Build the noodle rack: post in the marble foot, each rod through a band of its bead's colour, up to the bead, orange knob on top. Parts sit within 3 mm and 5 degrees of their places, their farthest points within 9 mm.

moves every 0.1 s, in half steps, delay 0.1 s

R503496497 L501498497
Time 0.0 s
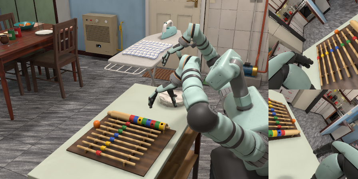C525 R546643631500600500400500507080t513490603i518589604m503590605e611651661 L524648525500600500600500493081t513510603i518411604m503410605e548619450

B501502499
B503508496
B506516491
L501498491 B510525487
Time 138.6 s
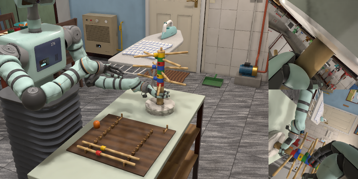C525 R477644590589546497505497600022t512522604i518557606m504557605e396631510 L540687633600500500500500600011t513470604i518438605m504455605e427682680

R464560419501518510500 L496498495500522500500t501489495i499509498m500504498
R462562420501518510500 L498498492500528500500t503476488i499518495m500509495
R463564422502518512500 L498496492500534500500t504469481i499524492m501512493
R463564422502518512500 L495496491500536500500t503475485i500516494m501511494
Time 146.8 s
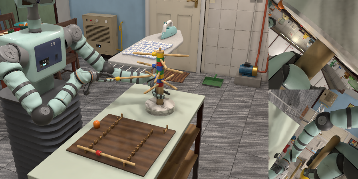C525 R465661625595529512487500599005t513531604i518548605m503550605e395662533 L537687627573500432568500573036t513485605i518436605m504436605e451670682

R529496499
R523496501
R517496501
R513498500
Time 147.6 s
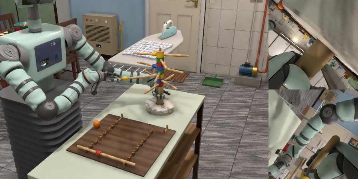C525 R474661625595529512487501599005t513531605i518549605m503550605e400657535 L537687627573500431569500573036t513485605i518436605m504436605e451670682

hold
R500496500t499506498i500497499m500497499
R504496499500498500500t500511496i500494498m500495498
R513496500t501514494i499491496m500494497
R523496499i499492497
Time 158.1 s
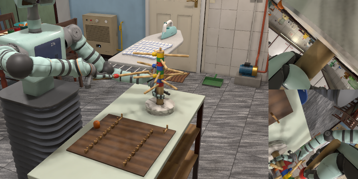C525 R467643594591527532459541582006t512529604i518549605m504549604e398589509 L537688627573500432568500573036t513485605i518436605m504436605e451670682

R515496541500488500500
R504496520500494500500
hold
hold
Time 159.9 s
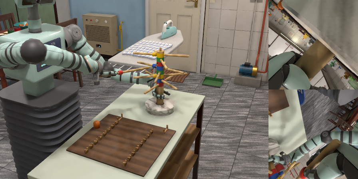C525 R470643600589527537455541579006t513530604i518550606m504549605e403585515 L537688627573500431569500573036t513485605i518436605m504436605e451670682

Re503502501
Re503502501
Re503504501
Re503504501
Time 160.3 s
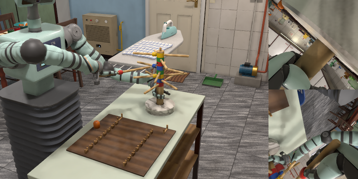C525 R470642600589527537455541579006t513530604i518550606m504549605e403585515 L537687627573500431569500573036t513485605i518436605m504436605e451669681

R498496501e503502501
Re502502499
Re501504497
Re502504499
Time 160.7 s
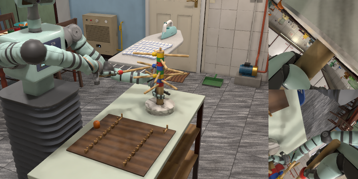C525 R470642600589527537455541579006t513530604i518550606m504549605e403585515 L537688627573500431569500573036t513485605i518436605m504436605e451670681

Re501502497
Re502504499
R497496499
hold
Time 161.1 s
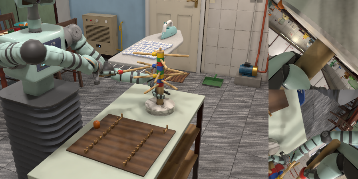C525 R470642600589527537455541579006t513530604i518550606m504549605e403585515 L537687627573500431569500573036t513485605i518436605m504436605e451670682

hold
R503496501501500497500
R509496501
R516496503503502495500
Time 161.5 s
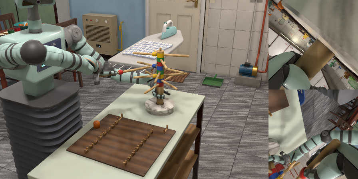C525 R471642600589526537455541579006t513530604i518550606m504549605e403586515 L537688627573500431569500573036t513485605i518436605m504436605e451671682

R521498506504504492500
R520498504
R513496502503502495500
R504496501
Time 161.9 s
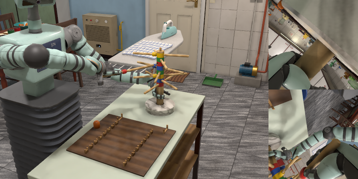C525 R476642601590523536458541581006t513530604i518550606m504549605e405589516 L537688627573500432568500573036t513485605i518436605m504436605e451671682

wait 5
R497496499
hold
hold
R500498500
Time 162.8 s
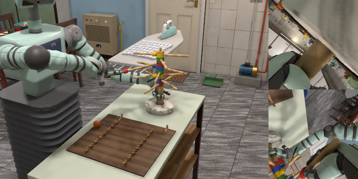C525 R477642601591521536459541581006t513530604i518550606m504549605e405591515 L537688627573500431569500573036t513485605i518436605m504436605e451671682

R503498501
R506498505
R511498507
R511498507
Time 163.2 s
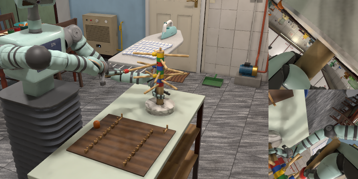C525 R478642602591521536459541581006t513530604i518550606m504549605e406591516 L537688627573500431569500573036t513485605i518436605m504436605e451671682

R511498507
R508496506
R503496503t500504499i500496499
hold
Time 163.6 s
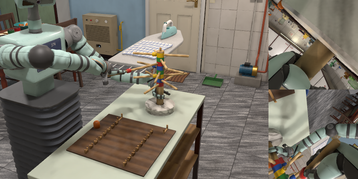C525 R481642604591521536459541581006t513530604i518549606m504549605e409591518 L537688627573500431569500573036t513485605i518436605m504436605e451671682

hold
R498496501t500505498i500496499m500499500
R501496504t501510496i499493497m500497499
R509496508500502500500t502514494i499490496m500496498
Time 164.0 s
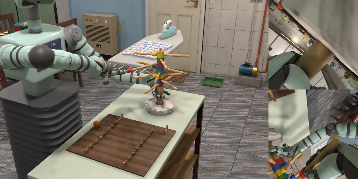C525 R481642604591521536459541581006t512530604i518549606m504549605e409591519 L537688627573500431569500573036t513485605i518436605m504436605e451671682

R514496512
R522496516499502503500t502514495m500495499
R527496519
R531496519m500495498
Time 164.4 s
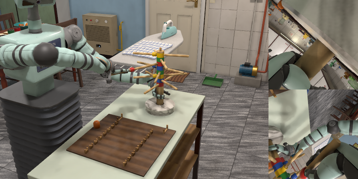C525 R487642608591522535459541582004t512531604i518548605m503548605e413590524 L537688627573500432568500573036t513485605i518436605m504436605e451671682

R533498519498500501500
R534498521499500503500
R534496521t502510497i499493498m500496499
R534496521t501503499i500498499m500499499
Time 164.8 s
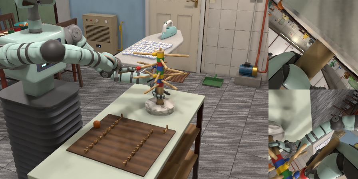C525 R494642612591524535458541581004t512531604i518548605m503548605e417590530 L537688627573500432568500573036t513485605i518436605m504436605e451671682

R534496521498500501500t500499500i500501500m500501500
R534496521t500499500i500501500m500502500
R534496521t500498500i500502500m500503500
R534496521
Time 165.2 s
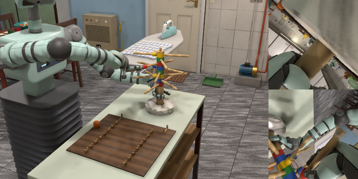C525 R502642617590525535458541581008t512529604i518550606m503550605e421590539 L537688627573500432568500573036t513485605i518436605m504436605e451671682

R531496519
R531496519
R534498521
R531498519
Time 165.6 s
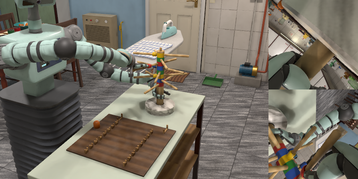C525 R510642621590525535458541581011t512528604i518551606m503552605e424593548 L537688627573500432568500573036t513485605i518436605m504436605e451671682

R528498516t500501500
R525498513
R518498511t500502499
R511496507t500503499
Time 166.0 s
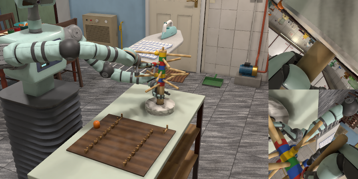C525 R517642625590525535458541581012t511527604i518551606m503552605e427596557 L537688627573500432568500573036t513485605i518436605m504436605e451671682

R506496505
Rm501499500
Rt501503499
Rm501498500
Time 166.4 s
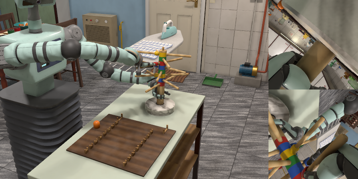C525 R519642626591525535458541581012t511527604i518551606m503552605e427598560 L537688627573500431569500573036t513485605i518436605m504436605e451671682

Rm500498500
Rt501499501i500497500m500500501
Rt501498501i500494500
Rm500501500
Ri500494499
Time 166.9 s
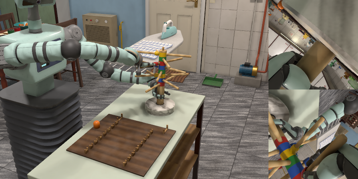C525 R519642626591524535458541581011t513526605i518548606m504552606e427598560 L537688627573500431569500573036t513485605i518436605m504436605e451671682

Rt500504499i500498499m500497499
Rt501509498i499495498m500495499
R496496499t501510497
R498496501
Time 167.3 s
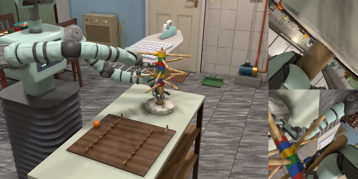C525 R519642626591525535458541581007t513528604i518544605m503551605e427598560 L537688627573500431569500573036t513485605i518436605m504436605e451671682

R501496502t500509497i500495497m500496498
R501496504i500494497
R503496503m500495498
R506496505t500510497
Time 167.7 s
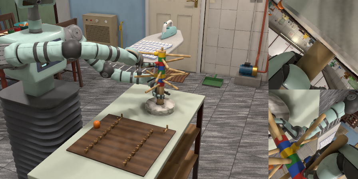C525 R520642627591525535458541581006t513529604i518543604m503551605e428598562 L537688627573500431569500573036t513485605i518436605m504436605e451671682

R506496505
R503496503m501494498
R501496502t500510497
Rt500511496i499495498
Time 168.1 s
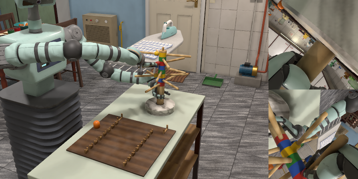C525 R521642627590525535458541581005t513529604i518543604m503551605e428600565 L537688627573500431569500573036t513485605i518436605m504436605e451671682

Rt500513496i499494498m500493497
R501496502
hold
hold
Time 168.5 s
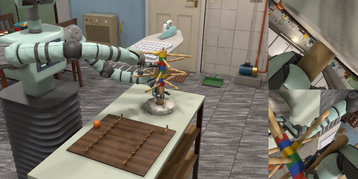C525 R521642627590525534458541581005t513529604i518542604m503551605e428600566 L537688627573500431569500573036t513485605i518436605m504436605e451671682

hold
hold
hold
hold
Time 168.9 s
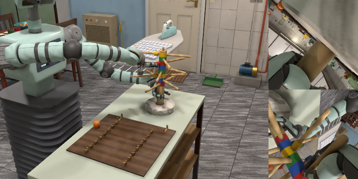C525 R521642627590525534458541581005t514529604i518542604m503551605e428600566 L537688627573500431569500573036t513485605i518436605m504436605e451671682

hold
hold
hold
hold
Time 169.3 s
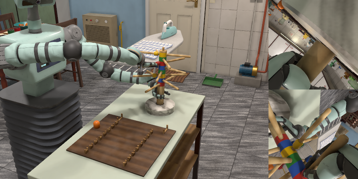C525 R521642627590525534458541581005t514529604i518542604m503551605e428600566 L537688627573500431569500573036t513485605i518436605m504436605e451671682

hold
Rt499513496m501493497
hold
hold
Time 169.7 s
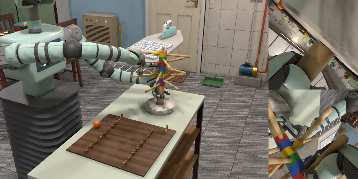C525 R521642627590525534458541581005t514529604i518542604m503551605e428600566 L537688627573500431569500573036t513485605i518436605m504436605e451670682

hold
hold
hold
hold
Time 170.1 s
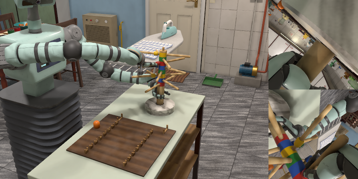C525 R521642627590525534458541581005t514529604i518542604m504551605e428600566 L537688627573500431569500573036t513485605i518436605m504436605e451670682

hold
hold
hold
hold
hold
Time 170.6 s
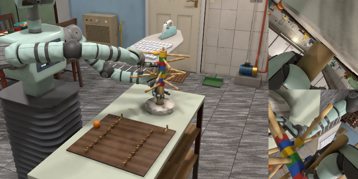C525 R521642627591525534458541581005t514529604i518542604m504551605e428600566 L537688627573500431569500573036t513485605i518436605m504436605e451671682

hold
Rt498513495i499496498m500492496
hold
hold
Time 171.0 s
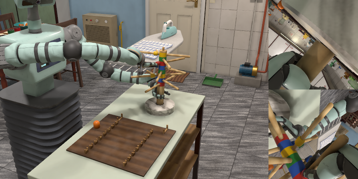C525 R521642627591525534458541581005t513529604i518542604m504551605e428600566 L537688627573500431569500573036t513485605i518436605m504436605e451671682

hold
hold
hold
hold
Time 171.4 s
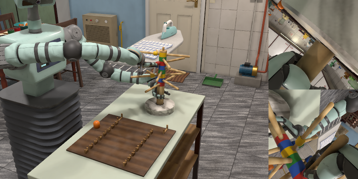C525 R521642627590525534458541581005t513529604i518542604m503551605e428600566 L537688627573500431569500573036t513485605i518436605m504436605e451671682

hold
hold
hold
hold
hold
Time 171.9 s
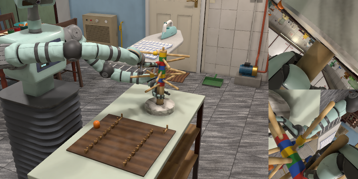C525 R521642627590525534458541581005t513529604i518542604m503551605e428600566 L537688627573500431569500573036t513485605i518436605m504436605e451671682

hold
R499496503502500499500
hold
Rt499507497i499498499m500495498 Lt500505500i500495500m500495500
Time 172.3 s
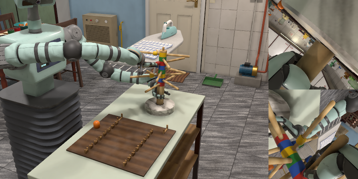C525 R521642627590525534458541581005t513529604i518542604m503551605e428600566 L537688627573500431569500573036t513485605i518436605m504436605e451671682

Rt500501500i500499500m500499500 Lt500507500i500493500m500493500
Rt500499500i500501500m500501500
Rt500499500i500502500m500502500
Rt499498500i500503500m500503500
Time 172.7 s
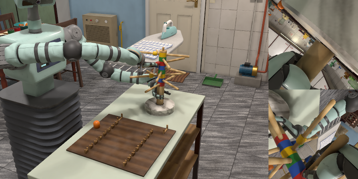C525 R521642627590525534458541581007t514527604i518543604m503551605e428600566 L537688627573500431569500573048t513491605i518430605m504430605e451671682

Rt499498500i500503500m500504500
Rt499494500i500511500m500506500
Rt498494500i500513501m500504501
Rt498495500i500512501m500501501
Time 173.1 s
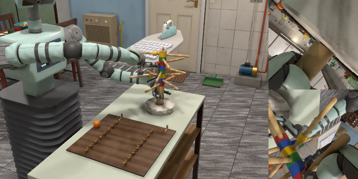C525 R522642628591525534458541581015t514524604i518548604m503555605e428601566 L537688627573500431569500573050t513492605i518429605m504429605e451671682

Rt499498500i500504501
Rt500501500m500499500
Rt500502500i500498500
L496496499500498500500
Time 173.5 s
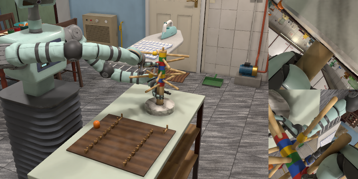C525 R522642628591525535458541581025t513520604i518558605m503556606e428601566 L537688627573500432568500573050t513492605i518429605m504429605e451671682

L496494501500494500500
R492494496t500501500 L495494504500486500500
R485490492 L492496509500474500500
R472484486 L483494514500470500500
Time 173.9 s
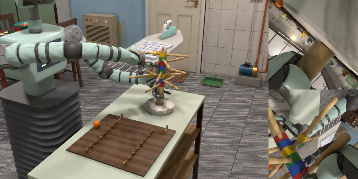C525 R521642627591525534458541581022t513521604i518557605m503556606e428599564 L537687628578500438562500578050t513492605i518429605m504429605e444675682

R457476476 L469492520499470498500
R442472468 L455492523499474498500
R429472462500500500500 L445494524500480500500
R425476455500502500500 L442496516501486504500
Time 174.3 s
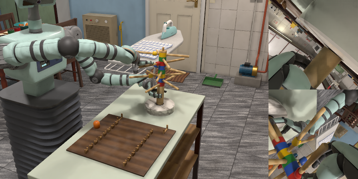C525 R514638623591524534458541581022t513522604i518557605m503556606e425592553 L532687632589500454546500589050t513492605i518429605m504429605e432681684

R429478447503504501500 L446498500504492511500
R440482441507510502500t500495500i500505500m500505500 L450498480506496519500
R459490435511518503500t500490500i500510500m500511500 L455498464509496529500
R476494430514524504500t500485500i500515500m500516500 L456500453513496534500
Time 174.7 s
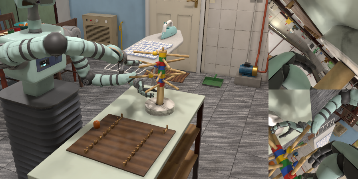C525 R499634612592524530462539584024t513521605i518557605m503557606e417584535 L520687633592509461539501592050t513492605i518429605m504429605e419684688

R487496426516528503500t500482500i500517500m500517500 L452502448513498534500
R489498426518530503500t500481500i500518500m500518499 L450500449511498536500
R489498424518530503500t500482498i500517499m500518499 L449502451511498536500e499504477
R485498421518530503500t500488498 L445502452511498536500e498506467
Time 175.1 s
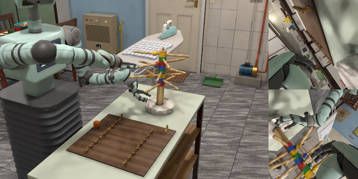C525 R496634595596524514480528594063t513502605i518577606m503577606e410589521 L510689622587536466536502593050t513492605i518429605m504429605e417684689

R485500419518532503500i500506499 L441502454511496536500e507502481
R484502417518532503500 L437502455512496538500e514498491
R482504417518530503500 L436502455512496538500e516498484
R480504418516530503500 L436500455510496537500e523498486
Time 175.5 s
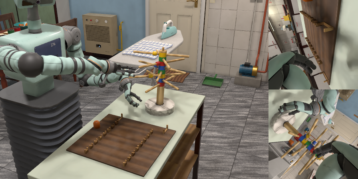C525 R493634577596526494502514599080t512490603i518588605m503589605e400596509 L497691612574561473533503594050t513492605i518429605m504429605e417685685

R482504422516528503500 L432496457510498537500e524498484
R484504436513524502500 L428494458512498538500e528496481
R487502454509518501500 L428494458512496538500e534492481
R492500473504510501500 L426496458512496538500e527494473
